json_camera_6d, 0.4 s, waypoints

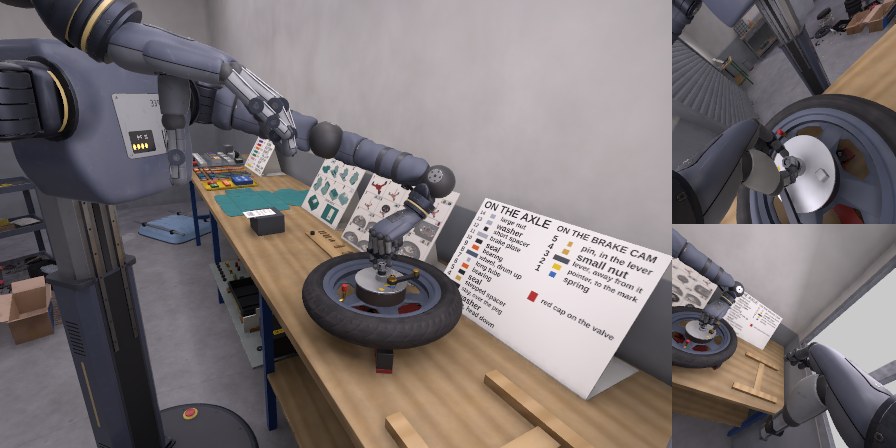R -109 -70 380, 23 89 39, 93 -32 18, 96, tips 15 -11 124, 21 103 125, 4 105 126, -13 105 122, -28 103 103. L 109 90 839, -6 94 32, 95 -4 31, 9, tips 18 -31 124, 15 -63 126, 7 -45 62, -10 -43 56, -22 -42 50. Base. Camera 523, 2 -94 -34
{"right": {"position": [-0.109, -0.070, 0.380], "rotation": [-0.283, -0.325, 0.902, 0.931, -0.318, 0.177], "gripper": 0.096, "thumb": [0.015, -0.011, 0.124], "index": [0.021, 0.103, 0.125], "middle": [0.004, 0.105, 0.126], "ring": [-0.013, 0.105, 0.122], "little": [-0.028, 0.103, 0.103]}, "left": {"position": [0.109, 0.090, 0.839], "rotation": [-0.302, -0.326, 0.896, 0.951, -0.042, 0.306], "gripper": 0.009, "thumb": [0.018, -0.031, 0.124], "index": [0.015, -0.063, 0.126], "middle": [0.007, -0.045, 0.062], "ring": [-0.010, -0.043, 0.056], "little": [-0.022, -0.042, 0.050]}, "base": [0.000, 0.000, 0.000]}

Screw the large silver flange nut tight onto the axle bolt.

{"right": {"position": [-0.110, -0.070, 0.380], "rotation": [-0.283, -0.325, 0.903, 0.931, -0.318, 0.177], "gripper": 0.096, "thumb": [0.015, -0.011, 0.123], "index": [0.021, 0.104, 0.125], "middle": [0.004, 0.105, 0.126], "ring": [-0.013, 0.106, 0.122], "little": [-0.027, 0.103, 0.103]}, "left": {"position": [0.108, 0.090, 0.838], "rotation": [-0.304, -0.325, 0.896, 0.951, -0.043, 0.307], "gripper": 0.013, "thumb": [0.016, -0.027, 0.124], "index": [0.015, -0.067, 0.125], "middle": [0.006, -0.044, 0.070], "ring": [-0.010, -0.041, 0.063], "little": [-0.021, -0.039, 0.056]}, "base": [0.000, 0.000, 0.000]}
